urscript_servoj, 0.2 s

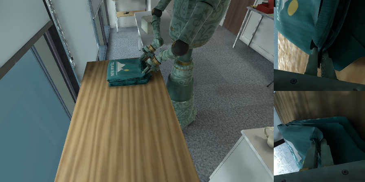R joints 34 23 -103 86 4 -80 44, 362 -104 891, 72 0 -70, -70 2 -72, 8. L joints 36 23 -107 85 5 -79 45, 365 107 888, 72 0 -70, -70 2 -72, 8. Torso joints 572. Base. Camera 503 1098 1617, -5 -73 -68, -99 11 -4
servoj([0.5858, 0.4087, -1.7928, 1.5043, 0.0612, -1.3921, 0.7600]) # right
rq_move(236) # right
servoj([0.6365, 0.4012, -1.8639, 1.4893, 0.0836, -1.3790, 0.7799]) # left
rq_move(236) # left
set_torso([0.572])
set_base([0.000, 0.000, 0.0000])

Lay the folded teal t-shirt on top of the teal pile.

servoj([0.5712, 0.4093, -1.7936, 1.5093, 0.0453, -1.4114, 0.7721]) # right
rq_move(242) # right
servoj([0.6371, 0.3995, -1.8882, 1.4955, 0.0728, -1.3987, 0.8174]) # left
rq_move(245) # left
set_base([0.000, 0.000, 0.0002])
